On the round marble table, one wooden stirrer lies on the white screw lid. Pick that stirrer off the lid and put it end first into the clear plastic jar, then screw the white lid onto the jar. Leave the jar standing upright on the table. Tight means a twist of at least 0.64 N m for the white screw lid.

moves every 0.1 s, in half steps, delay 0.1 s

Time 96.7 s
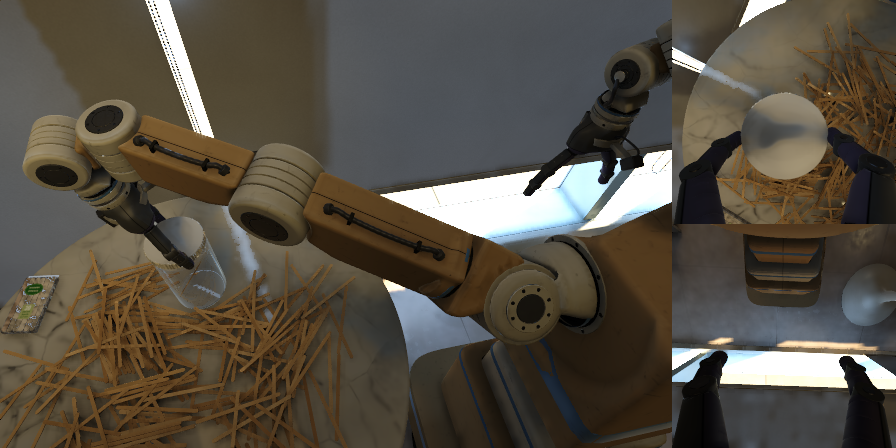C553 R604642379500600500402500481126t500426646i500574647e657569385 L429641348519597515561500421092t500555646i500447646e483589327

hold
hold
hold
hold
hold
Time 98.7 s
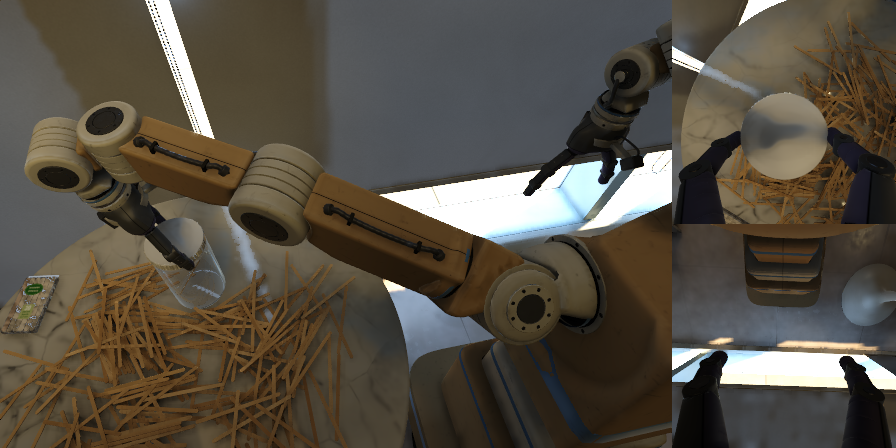C553 R604642379500600500402500481126t500426646i500574647e657569384 L429642348519597515561500421092t500555646i500446646e483589327

Lt500497500i500505500
Lt500501500i500499500
Lt500502500i500497500
Lt500505500i500496500
Lt500511500i500489500
Lt500508500i500491500
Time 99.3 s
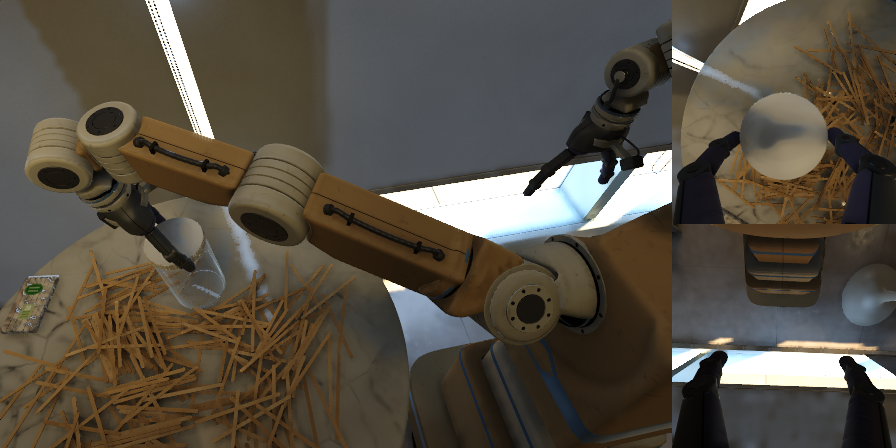C553 R604642379500600500402500481126t500426646i500574647e657569384 L429642348519597515561500421100t500559646i500442646e483589327

hold
Li500499500
hold
hold
hold
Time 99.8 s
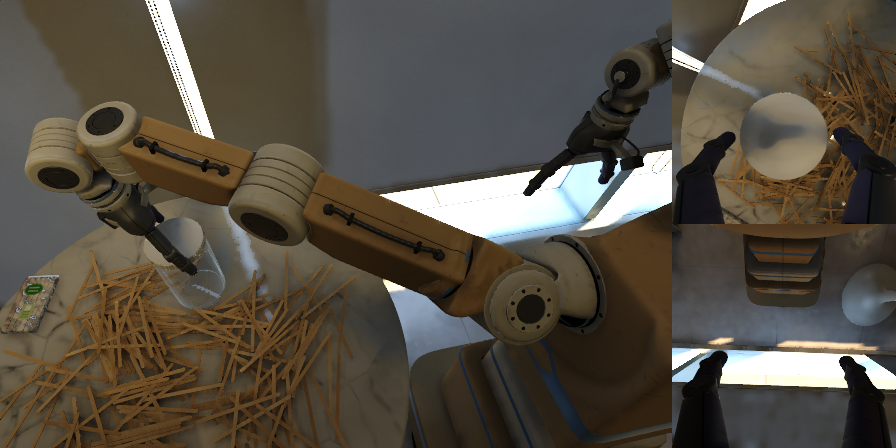C553 R604642379500600500402500481126t500426646i500574647e657569384 L429642348519597515561500421114t500566646i500435646e483589327

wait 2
L504480493506492502500t500505500i500495500
L500466487512484502500
L504464483517478504500
L506472481520474504500
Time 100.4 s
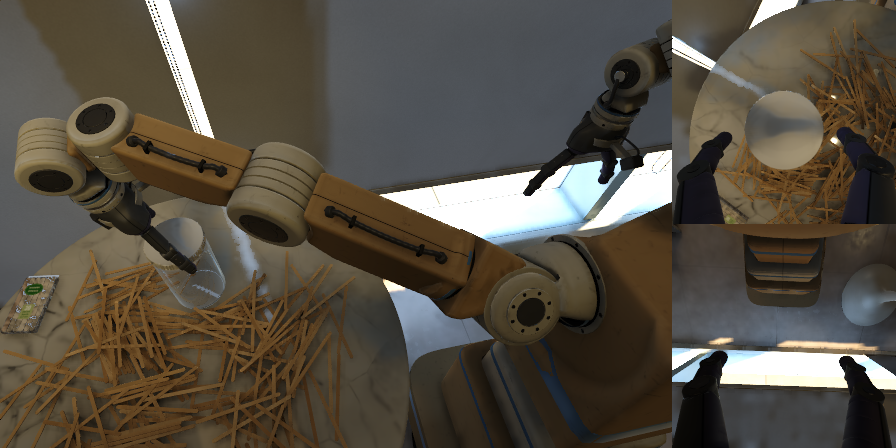C553 R604642379500600500402500481126t500426646i500574647e657569384 L428638347516596522567506426124t500570646i500430646e483587325

L508476478521470503500
L508486475523470501500
L509492477521472500500
L511496475523472498500e497502432
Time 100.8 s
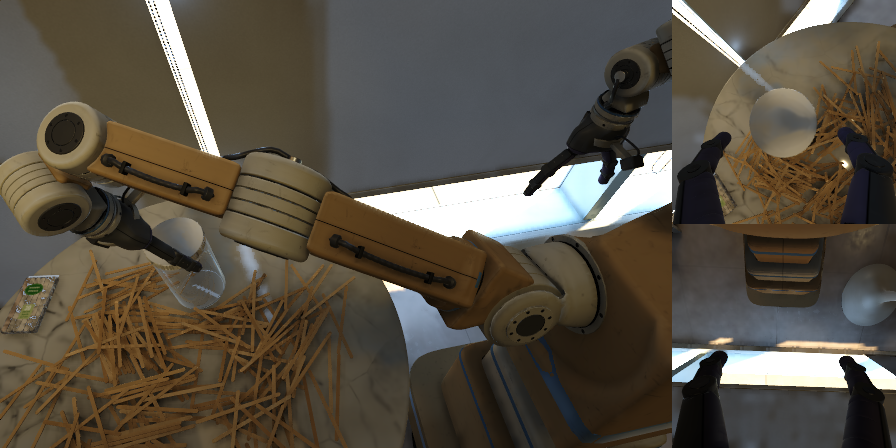C553 R604642379500600500402500481126t500426646i500574647e657569384 L428634343508591541581518444125t500571646i500430646e485579314

L511500478520478498500e497510426
L513504482515482497500e495522435
L511504483514484496500e497528432
L511506483514484496500e502534420
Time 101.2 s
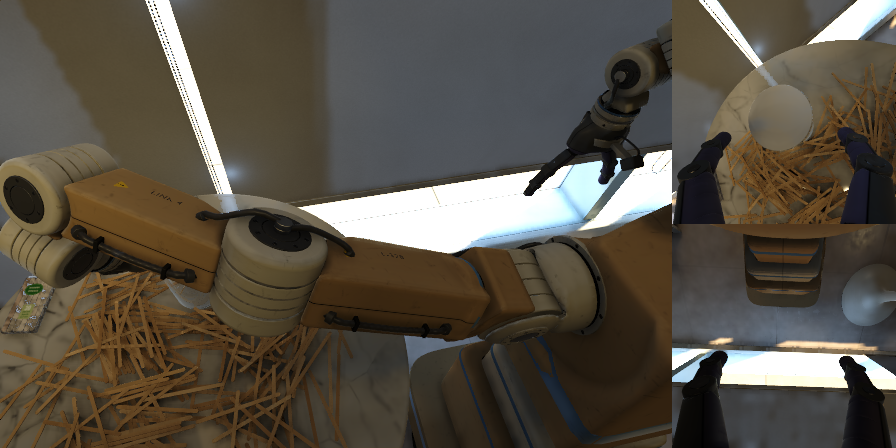C553 R604642379500600500402500481126t500426646i500574647e657569384 L430634339501584555589524462125t500571646i500430646e484581298

L510508485515484497500e505544417
L512508486517484499500e507552424
L512512486518482497500e510560430
L510514485520482496500e517560433
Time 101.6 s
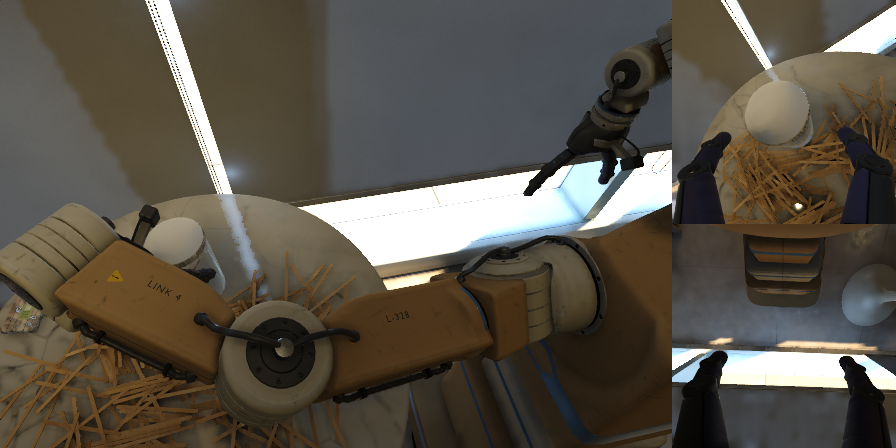C553 R604642379500600500402500481126t500426646i500574647e657569385 L431637336496577564594525476125t500571646i500430646e485591280

L510518485522482495500e522558437
L512524486525480492500e532564432
L512530486529478491500e535572440
L512534489529478491500e536580449
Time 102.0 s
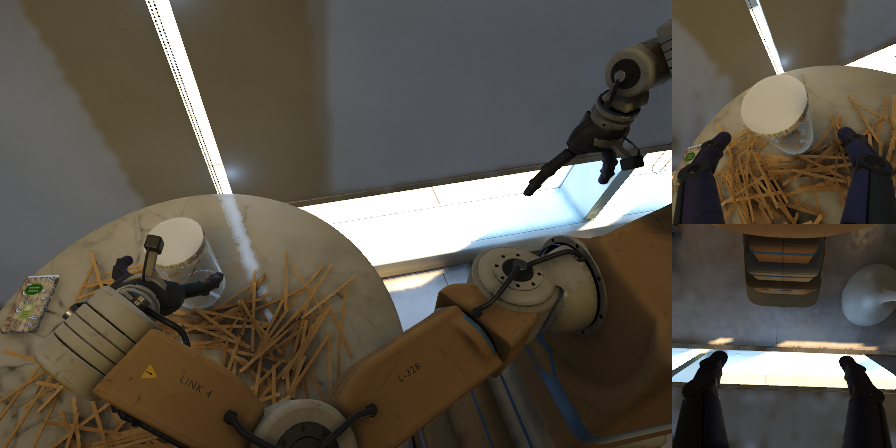C553 R604642379500600500402500481126t500426646i500574647e657569385 L432642334488565575597523495125t500571646i500430646e491605265

L509538492529480491500e535578462
L508540497530482489500e534582476
L506540500530482489500
L503542505530484489500
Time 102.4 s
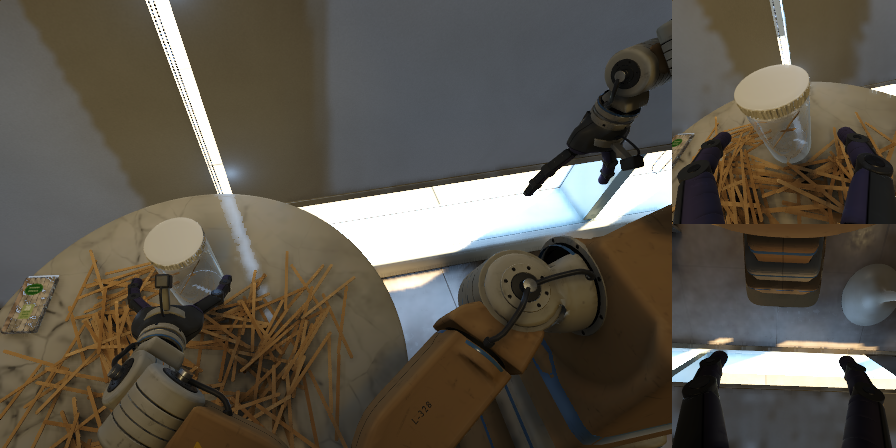C553 R604642379500600500402500481126t500426646i500574647e657569384 L434652333480545587598512516125t500571646i500430646e501627255

L501544508530484489500
L499538510526488491500
L501526511519492493500
L500512506511494496500
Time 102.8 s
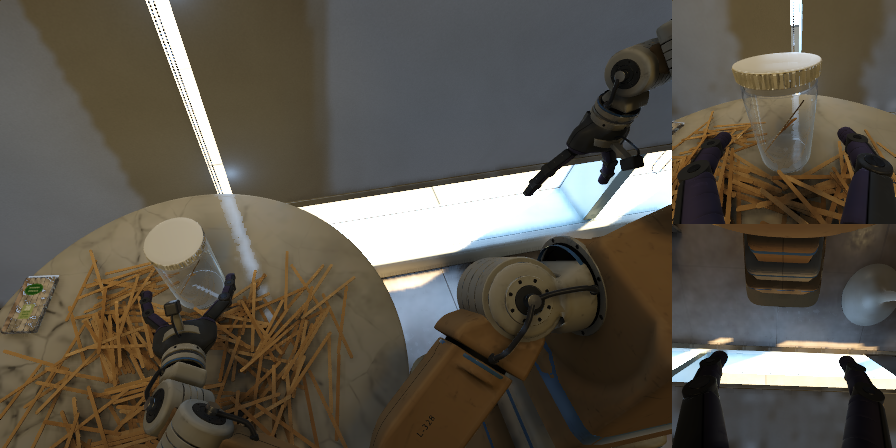C553 R604642379500600500402500481126t500426646i500574647e657569384 L433660336475531592597502526125t500571646i500430646e505639256

hold
L503496497
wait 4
L500494500
hold
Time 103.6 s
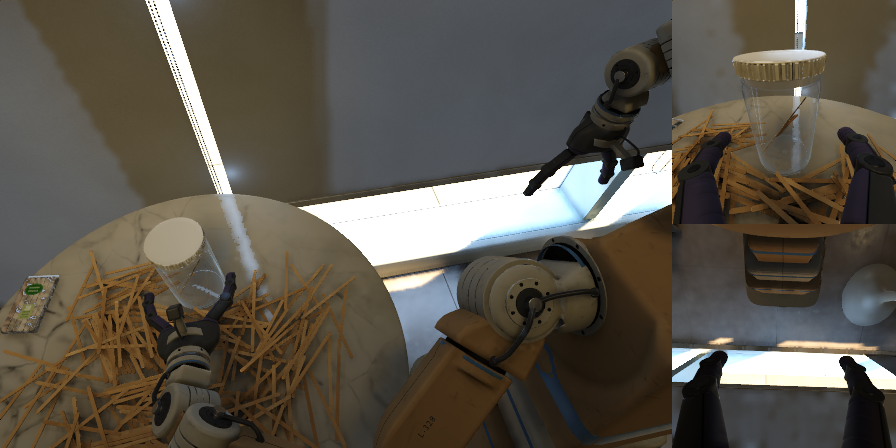C553 R604642379500600500402500481126t500426646i500574647e657569384 L433661336473528592596500528125t500571646i500430646e506643257

hold
L502500501t500499500i500502500
L497512519t500494500i500506500
L490524539i500506500
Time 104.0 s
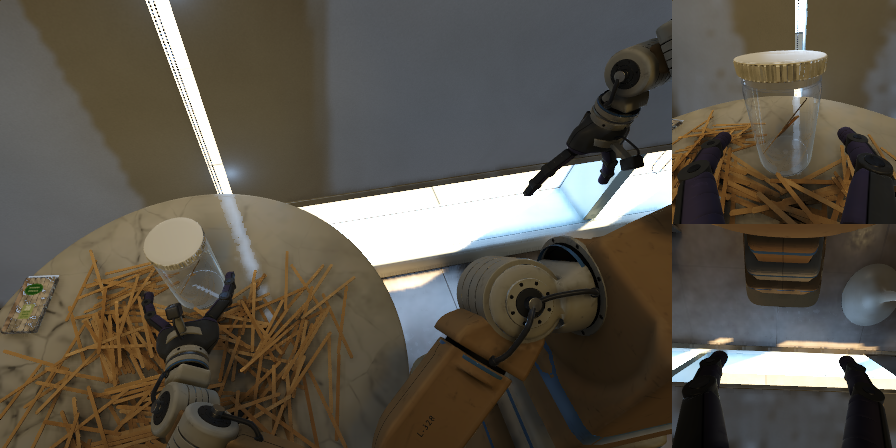C553 R604642379500600500402500481126t500426646i500574647e657569384 L433661336473528592596500528124t500571646i500430646e506643257

L487528549t500495500i500505500
L487524546t500500501i500503501
L492512530t500496502i500509502
Lt500501501i500502501
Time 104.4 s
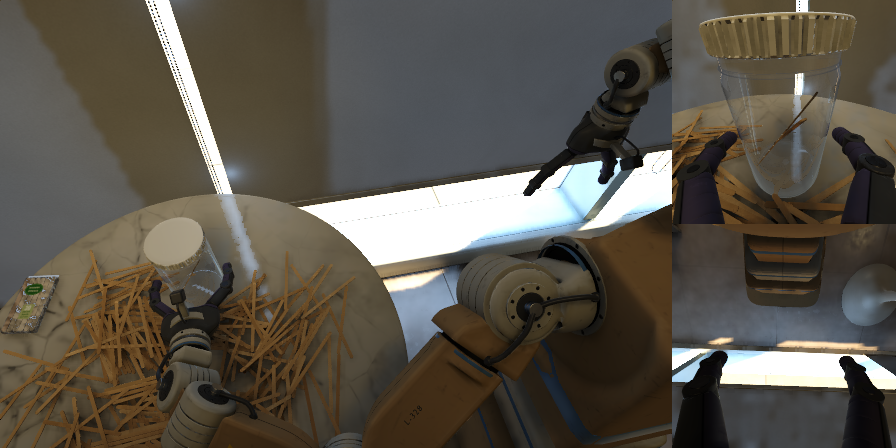C553 R604642379500600500402500481126t500426646i500574647e657569384 L430668346473528592596500528111t500565646i500437646e502646263

Lt500497500i500506501
Lt500500499i500496499
Lt500496499i500502499
Lt500496499i500502499
Lt500495499
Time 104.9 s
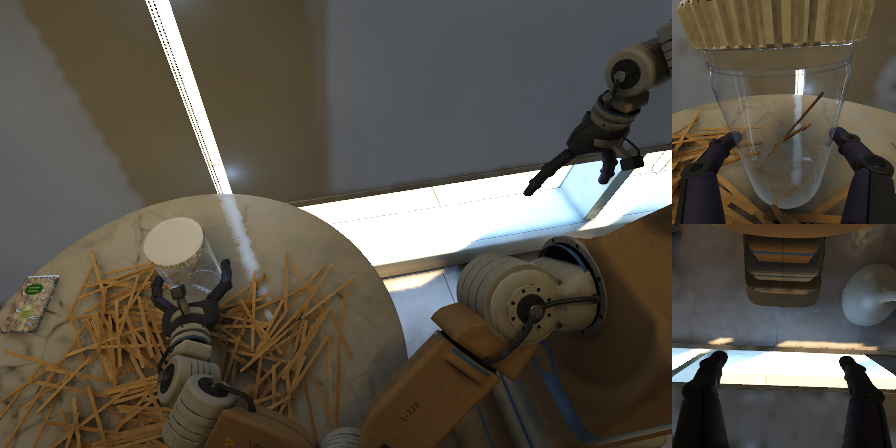C553 R604642379500600500402500481126t500426646i500574647e657569384 L429668348473528592596500528105t500562647i500441647e501646264

Lt500496500i500504500
Lt500497500i500504500
Lt500497500i500505500
Lt500497500i500505500
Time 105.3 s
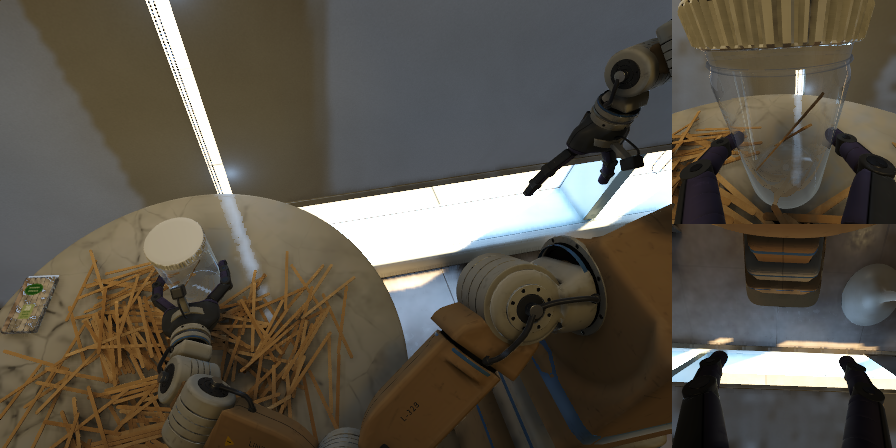C553 R604642379500600500402500481126t500426646i500574647e657569384 L429668348473528592596500528094t500556646i500446647e501646264

Li500507501
Lt500487501i500522500
Lt500476500i500537496
Lt500472499i500540494
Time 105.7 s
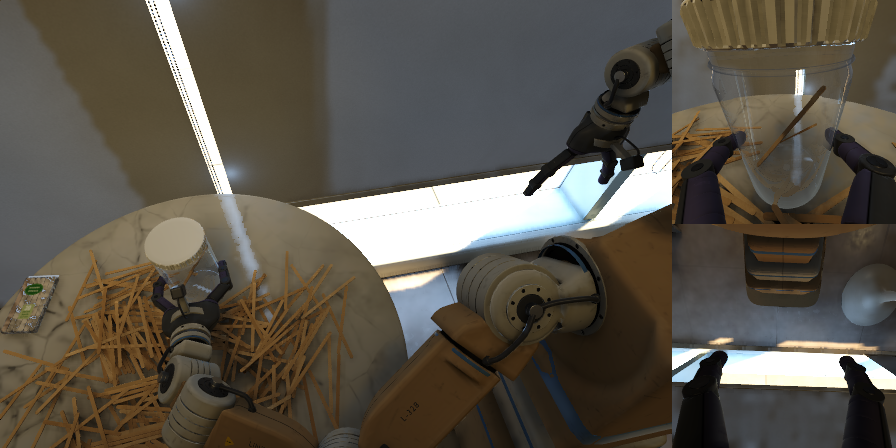C553 R604642379500600500402500481126t500426646i500574647e657569384 L429668348473528592596500528090t500555646i500448647e501646264

Lt500471497i500541492
Lt500471497i500541492
hold
Li500542492
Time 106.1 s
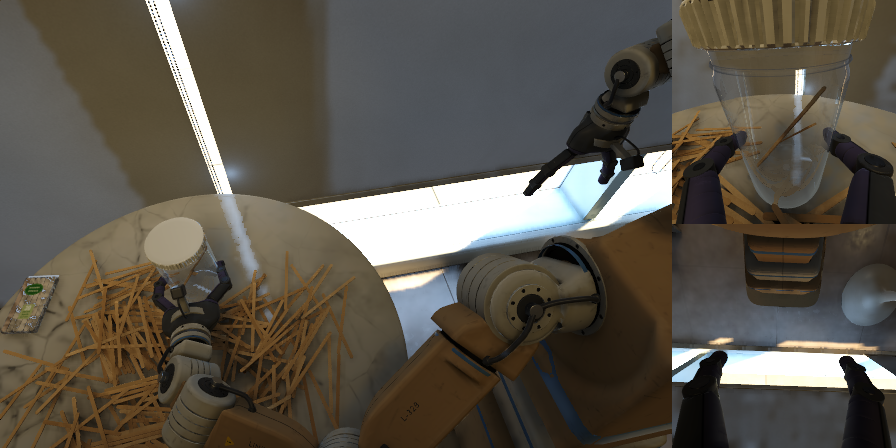C553 R604642379500600500402500481126t500426646i500574647e657569384 L429668348473528592596500528086t500552646i500450647e501646264

hold
hold
hold
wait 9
R484492500500486506500t500505500i500495500e496486486 L503480500
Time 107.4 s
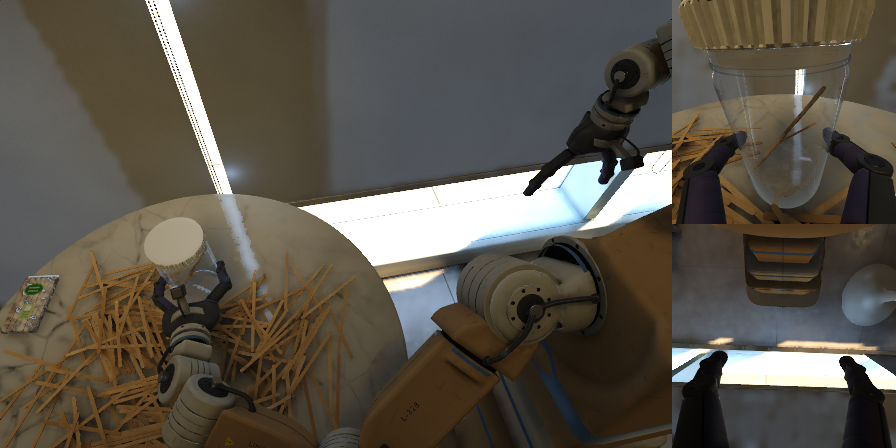C553 R604642379500600500402500481126t500426646i500574647e657569384 L429668348473528592596500528086t500552646i500450647e501646264

R463482500500468513500e496472473 L504462501500502500500
R449470501500454516500t500504500i500496500e492474469 L515450507499512502500
R441462502502446520500t500504500i500496500 L528444519499524504500
R441460502505444522500 L548456533499536504500
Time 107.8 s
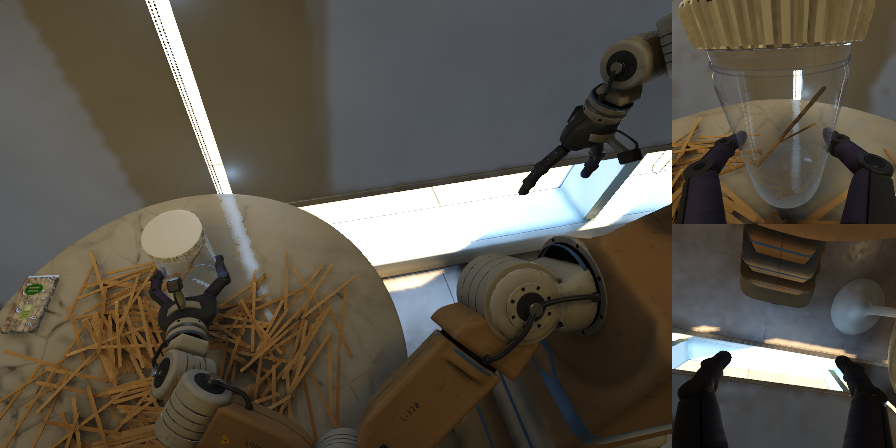C553 R596639380493600499408493461121t500431646i500569647e656565380 L431662348477529593597501524086t500552646i500450647e500643263

R445460503506442524500t500500501i500498501 L567468544498546506500
R462474502504452520500t500508502i500487503 L580480548498548506500
R477484499507456516500t500502501i500496501 L592484549498548506500
R490492499514436512500t500508501i500487502 L596490551498544506500
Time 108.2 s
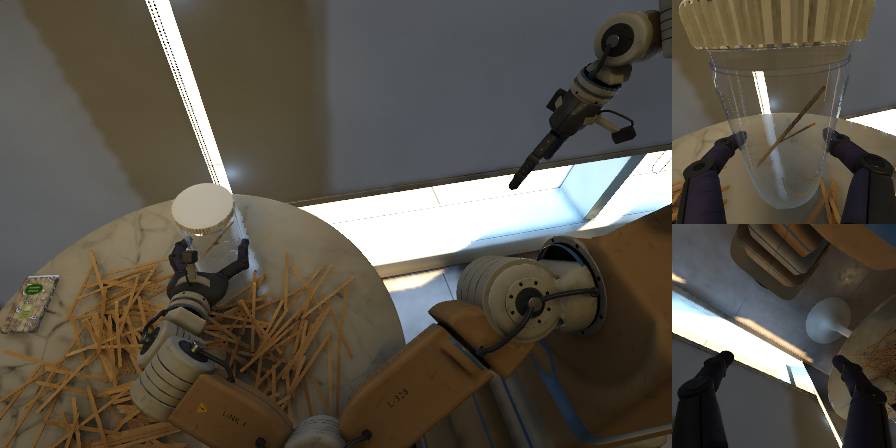C553 R584632381479598496433483428112t500434647i500563648e655563377 L444655357505530595600505494086t500552646i500450647e493634266

R500496497523410507500t500496498i500507498 L597494546496540505500
R504496498527396505500t500502500i500497500 L599496545496538505500
R504496498526396506500t500496498i500508497 L597498541496536505500
R503498500525398505500 L600500540497536503500
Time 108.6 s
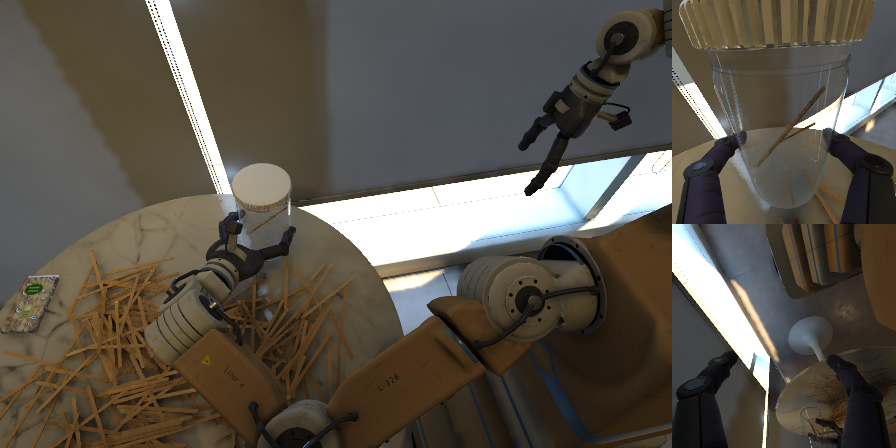C553 R582631381476597496500496400105t500437647i500559649e658559375 L469655369535534587591508460086t500552646i500450647e488631272

R503498500527398505500t500497499e500482476 L601502539497534503500e483498533
R503498497527396505500 L599504535495534503500e483496535
R503498497527396505500 L602504532495534503500
R504498498527394505500 L606506530495534503500
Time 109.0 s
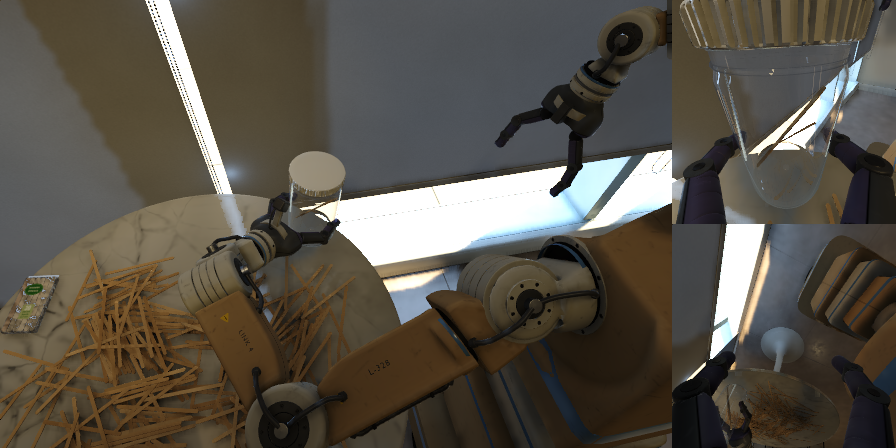C553 R582631381476597496570515430113t500434646i500564646e659556370 L491656377555538574578509438085t500552646i500450647e484629278

R504496498526396504500 L603504527496532505500
R501498498527394505500 L607506526496532505500
R501498498526396506500 L605508521495530503500e476454550
R503498497526394506500 L605508519495530503500e476442559
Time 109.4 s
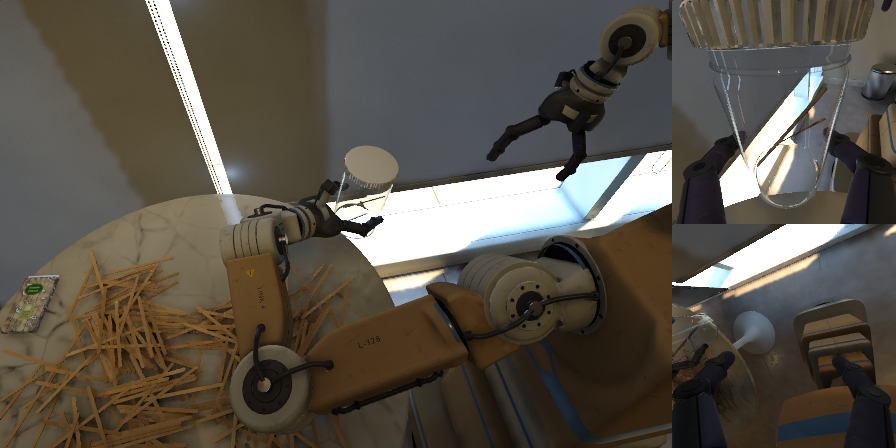C553 R582631381476597496597525504113t500434646i500565646e659553366 L514659383570542557560508420085t500552646i500450647e480622288

R504496498527394505500e495500496 L609508514495532503500e480442573
R503498500526398504500e496506507 L607508510493532502500
R501498498527394505500e496506505 L611510505493532502500
R503498497527394505500 L609508501495532503500
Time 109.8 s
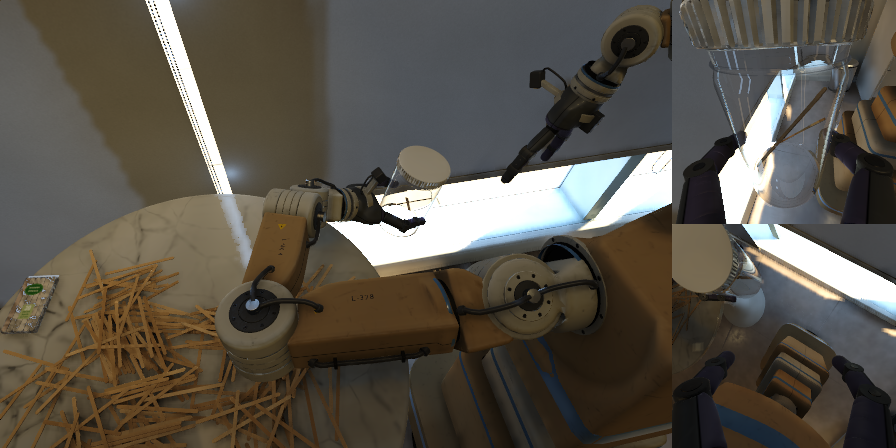C553 R582631381476597496570520569113t500434646i500565646e659553365 L535661385580546539542505409085t500552646i500450647e477613300

R503496497525402505500e496502502 L610508494495532503500
R501496498516440503500 L608508487493532502500e511482598
R501498498 L604508483492532503500e519492598
L588506480493528502500e524496583
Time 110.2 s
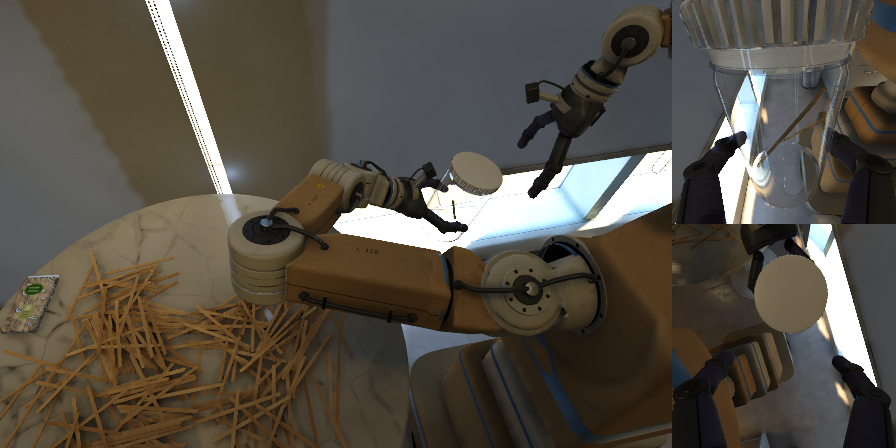C553 R582631381475597496512507599113t500434646i500565646e659553365 L559664383585550515518500402085t500552646i500450647e478607321

R503498497500500500500 L568504482496520502500e521496562
L539500488499512502500e516494537
Le505498512
hold
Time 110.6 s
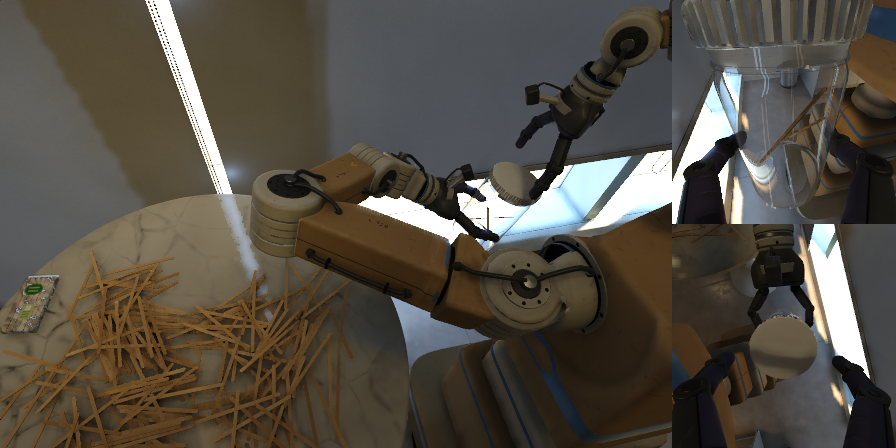C553 R582631381476597496510506599113t500434646i500565646e658553365 L573665379586552499501496400085t500552646i500450647e482606335

hold
hold
L503498500
R504496498
R505494497
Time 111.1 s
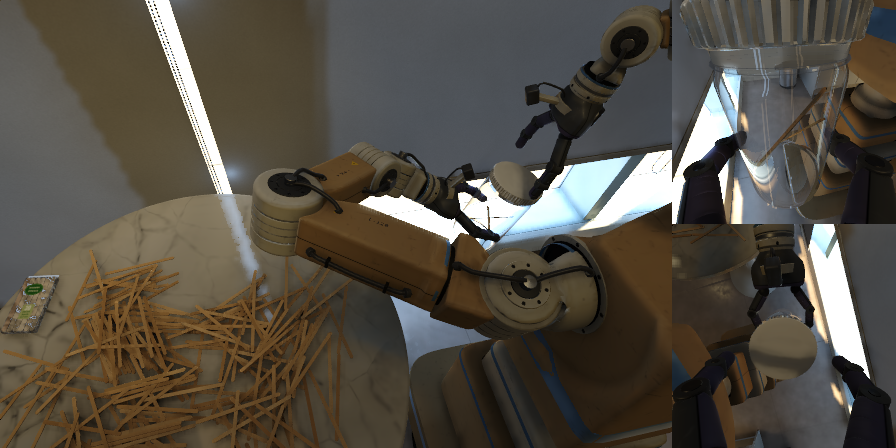C553 R582631381476597496511506599113t500434646i500565646e658553365 L573665379586551499501496400085t500552646i500450647e482606335

hold
hold
hold
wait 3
R504498498509458502500t500504500i500496501e496506507 L506478500
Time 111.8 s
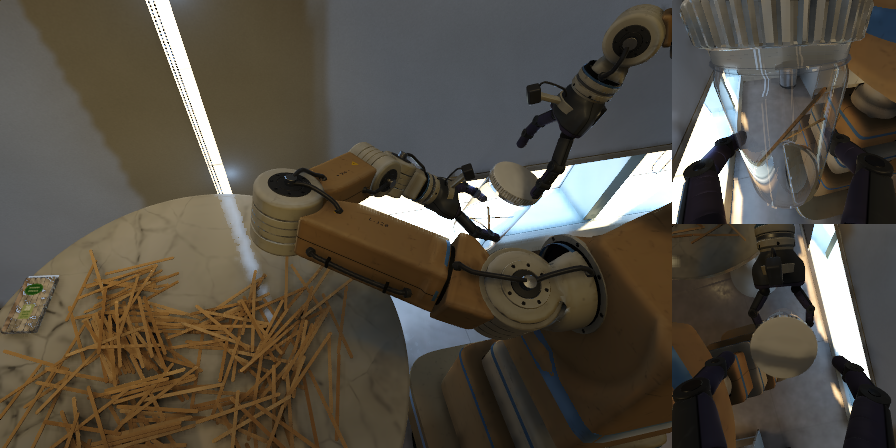C553 R583630380475597496511506599113t500434646i500565646e659552365 L573666379586551499501497400085t500552646i500450647e482606335

R503498500519424503500t500508501i500490502 L511460499501500498500
R503498500516442503500t500503500i500496501 L511460499
Rt500505501i500493501 L508468499
Rt500497499i500504499 L508474499
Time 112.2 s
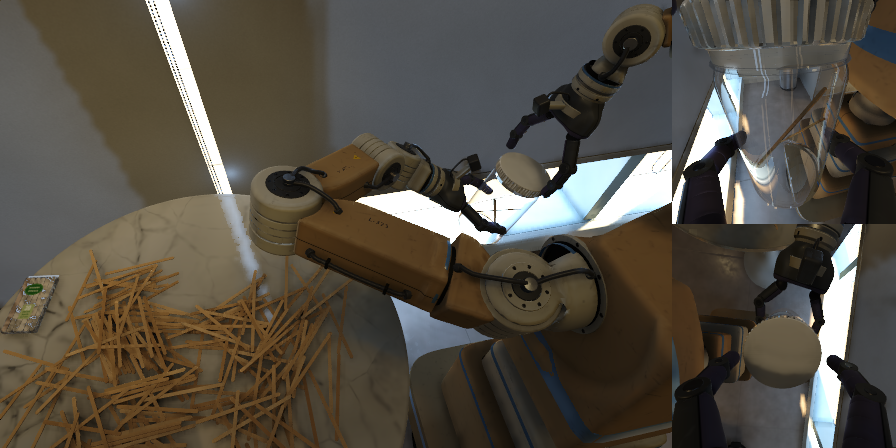C553 R583631381475597496473497596102t500440647i500558648e659552364 L574659379586551500501497400085t500552646i500450647e482604334

Ri500504499 L507476501
Rt500497499 L506484500
hold
hold
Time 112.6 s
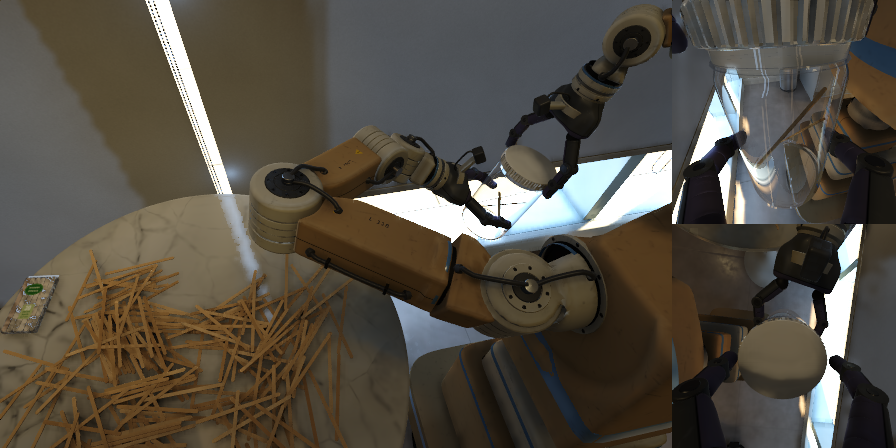C553 R583631381475597496474497596107t500438646i500562647e659552364 L575656379586551500501497400085t500552646i500450647e482603334

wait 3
L503498500
hold
L501498498
hold
hold
Rt500508500i500496500
hold
Rt500506500i500496500
